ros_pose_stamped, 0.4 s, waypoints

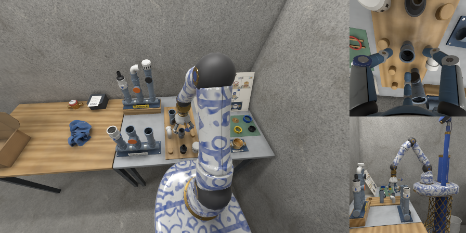R 445 -21 104, 0 0 -100, 51 86 0, 73, tips 0 -45 147, 39 22 147, -39 22 147. Base. Camera 13 133 796, 60 -15 -78, -24 -97 0
pose: {position: {x: 0.4448, y: -0.0214, z: 0.1039}, orientation: {x: 0.265, y: 0.964, z: 0.000, w: 0.000}}
gripper: {position: 0.0732}
thumb: {thumb_x: 0.0000, thumb_y: -0.0446, thumb_z: 0.1466}
index: {index_x: 0.0386, index_y: 0.0223, index_z: 0.1470}
middle: {middle_x: -0.0388, middle_y: 0.0222, middle_z: 0.1468}
base: {forward: 0.0000, left: 0.0000, turn_left: 0.000}

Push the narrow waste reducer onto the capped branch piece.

pose: {position: {x: 0.4445, y: -0.0227, z: 0.0828}, orientation: {x: 0.264, y: 0.964, z: 0.000, w: 0.001}}
gripper: {position: 0.0474}
thumb: {thumb_x: 0.0000, thumb_y: -0.0308, thumb_z: 0.1466}
index: {index_x: 0.0260, index_y: 0.0154, index_z: 0.1471}
middle: {middle_x: -0.0264, middle_y: 0.0156, middle_z: 0.1469}
base: {forward: 0.0002, left: 0.0000, turn_left: 0.000}
